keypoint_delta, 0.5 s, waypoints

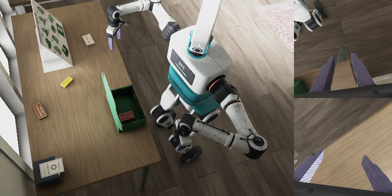R -128 1391 1291, 0 100 0, -40 0 -92, 96. L 243 1361 569, -1 100 0, 19 0 -98, 40. Base. Camera 1514, 5 85 53, 100 -6 0

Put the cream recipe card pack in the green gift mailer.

R500500499501500501501501501 L500500500500500500500500500 B568507604
